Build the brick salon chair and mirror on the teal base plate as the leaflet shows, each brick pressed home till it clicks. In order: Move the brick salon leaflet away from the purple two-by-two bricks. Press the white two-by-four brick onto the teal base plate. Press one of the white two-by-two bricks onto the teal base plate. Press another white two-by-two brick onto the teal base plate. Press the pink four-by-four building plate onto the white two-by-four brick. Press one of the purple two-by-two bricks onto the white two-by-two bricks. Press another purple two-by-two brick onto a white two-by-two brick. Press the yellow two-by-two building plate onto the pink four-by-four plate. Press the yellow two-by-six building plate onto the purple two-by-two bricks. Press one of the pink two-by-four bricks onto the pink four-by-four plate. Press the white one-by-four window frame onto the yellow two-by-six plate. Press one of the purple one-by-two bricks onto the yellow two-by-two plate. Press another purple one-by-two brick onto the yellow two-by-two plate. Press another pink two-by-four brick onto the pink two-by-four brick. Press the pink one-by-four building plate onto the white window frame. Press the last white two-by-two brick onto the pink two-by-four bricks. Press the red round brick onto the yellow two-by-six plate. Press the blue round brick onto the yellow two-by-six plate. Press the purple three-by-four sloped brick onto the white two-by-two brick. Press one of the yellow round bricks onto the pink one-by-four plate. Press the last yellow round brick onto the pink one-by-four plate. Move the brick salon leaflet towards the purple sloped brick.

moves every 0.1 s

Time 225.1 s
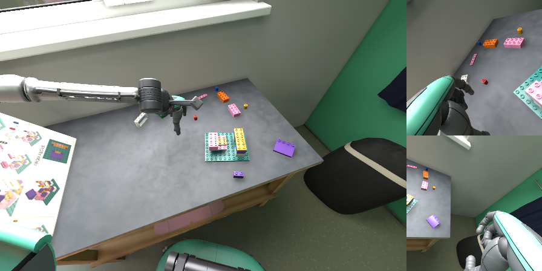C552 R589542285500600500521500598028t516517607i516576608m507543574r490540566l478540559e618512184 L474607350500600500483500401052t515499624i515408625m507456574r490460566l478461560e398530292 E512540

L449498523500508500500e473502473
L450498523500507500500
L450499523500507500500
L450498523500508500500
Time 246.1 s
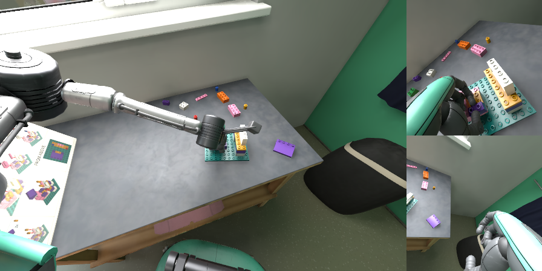C552 R589542285501600500521500598028t516517607i516576608m507543574r490540566l478540559e618512185 L513619331514599496502496400004t518467607i520442608m507455564r490458557l479459551e427539307 E512540

L500508500r500499499l500499500e503501501
L500509500500500500500e503503501
L500510500
hold
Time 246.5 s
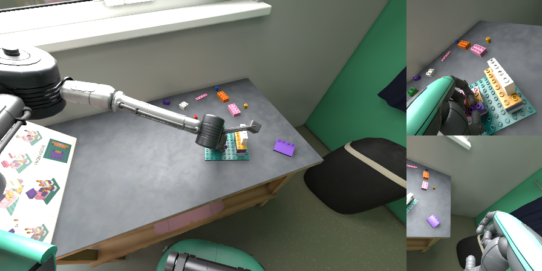C552 R589542285501600500521499598028t516517607i516576608m507543574r490540566l478540559e618512185 L513619331515599497502496400004t519467606i520441607m507455563r490457556l478458551e427538308 E512540

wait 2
L500505500
L500501499t500487494i500513493
L501500499t500495498i500505498
L501500500t500501500i499500500
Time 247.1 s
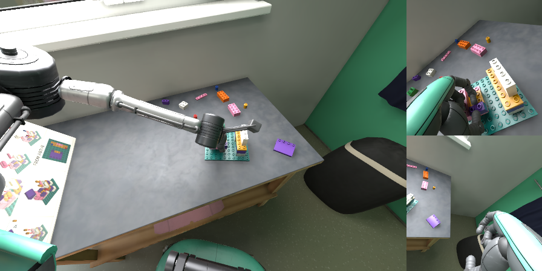C552 R589542285500600500521500598028t516517607i516576608m507543574r490540566l478540559e618512184 L512619330515599496502495400004t519467607i523442608m507455563r490457556l478458551e427537307 E512540

Lt500502500i498498500
Lt501503501i500497500
Lt500502500i499498500
Lt500499499i499497500m500501503r500502502l500501502
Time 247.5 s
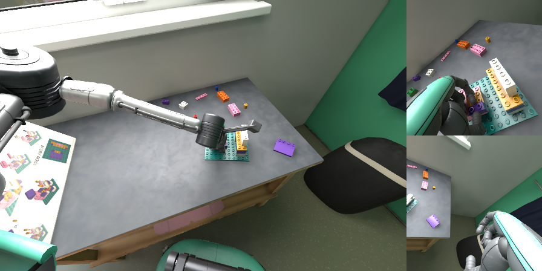C552 R589542285501600500521500598028t516517607i516576608m507543574r490540566l478540559e618512184 L512619330514599496502495400008t519470607i521439608m507455563r490457556l478458551e427537307 E512540

L500499499t499499499i498498500m500501506r500501503
L500498499r500502507l501502505
L500494500i498499500m499500506l500501504
L500491500m499500506r500500504l500500503
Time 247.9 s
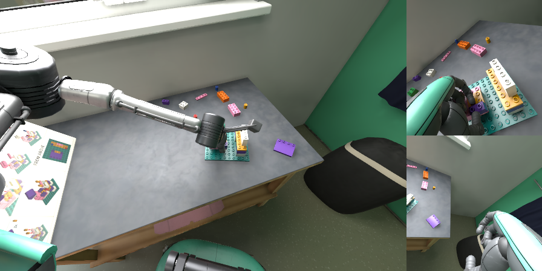C552 R589542285501600500521500598028t516517607i516576608m507543574r490540566l478540559e618512184 L512618330514599496502496400007t518469606i519437608m507456569r490459562l478460556e427537307 E512540

L500490500i499500500r500500502l500500502
L500491500r500500502
Ll500500501
L500498500l500500501
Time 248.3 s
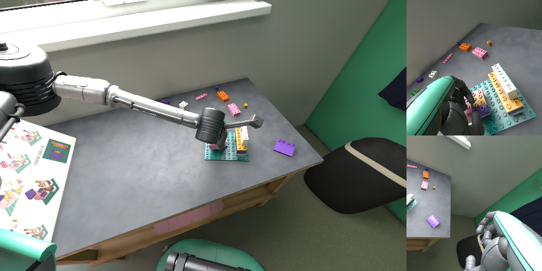C552 R589542285501600500521500598028t516517607i516576608m507543574r490540566l478540559e618512184 L512615330514599496502496400007t518469606i518437608m506456573r490459565l478460558e426535307 E512540

Lm500500501r500501501
Lt499495500i500505500l501501502
hold
Li501505500
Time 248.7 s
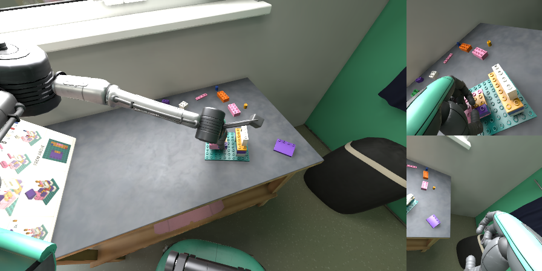C552 R589542285501600500521500598028t516517607i516576608m507543574r490540566l478540559e618512184 L512614330514599496502496400001t517465606i518441608m506457574r490460566l479461560e426535307 E512540

Lt500498500i501505500
Li501505500
Lt500499500i500505500
Lt500498500i500505499
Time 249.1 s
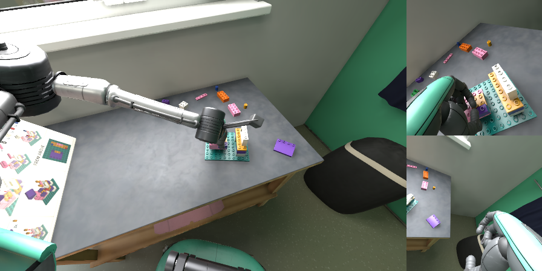C552 R589542285501600500521500598028t516517607i516576608m507543574r490540566l478540559e618512184 L512614330514599496502495400000t517463606i519446608m506457574r490460566l479461560e426535307 E512540

Lt500497500
L500502500t500496500
L500506500t500496500i500501500
L500508500t500496500
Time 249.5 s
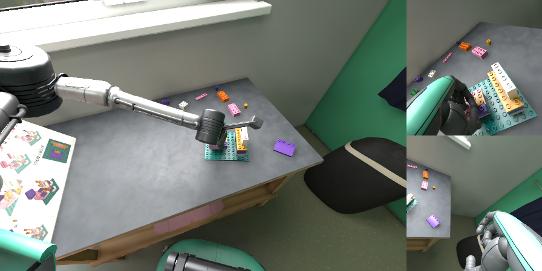C552 R589542285501600500521500598028t516517607i516576608m507543574r490540566l478540559e618512184 L512616330514599496502495400000t517460607i519448608m506457574r490460566l479461560e426536307 E512540

L500508500t501498498i501503498m500500499r500500499l500500499
L500507499i501504498m500500497r500500497l500500497e503501500
L499508499t502493496i502509495
L500509499t502487493i502513492m500500497r500500497l501500497
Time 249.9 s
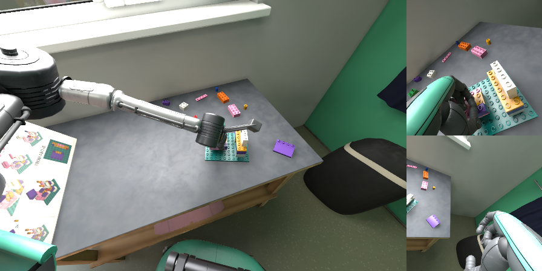C552 R590542285501600500521500598028t516517607i516576608m507543574r490540566l478540559e618512185 L513618331515599497502496400000t517460605i519449607m506457572r490460564l479461557e427537307 E512540

Lt503483491i504516490m500500497r500500497l501499498
L499507499t502485492i503514491r500500498
L499504499t501492496i501506496m500500501r500500501l500500501
L499501499t501502500i500495500r500499504
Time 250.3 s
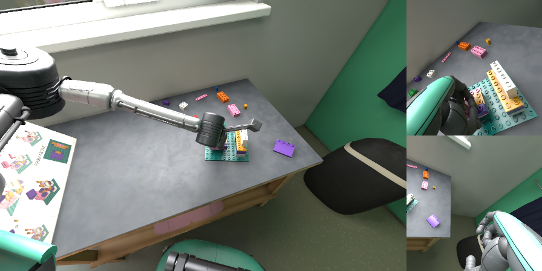C552 R589543285500600500521500598028t516517607i516576608m507543574r490540566l478540559e618512185 L513618331515599496502496400000t517460605i519448607m506457570r491460562l479460556e427537307 E512540

L499497499t500506502i499492501m500500502
L499490499t500506502m500500502r500500502l500500502
L500484499t500510502i499490501m500500502r499500502
L500482500t500510500i499490500m500500502l500500502
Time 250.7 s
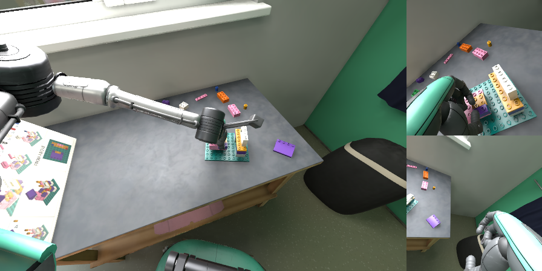C552 R589542285501600500521500598028t516517607i516576608m507543574r490540566l478540559e618512185 L513613331515599496502496400006t517468607i518438608m506457573r490460566l479461558e426536307 E512540

L500484500m500500502r500500501e498490500
L500489500e500492500
Lt500501500
hold
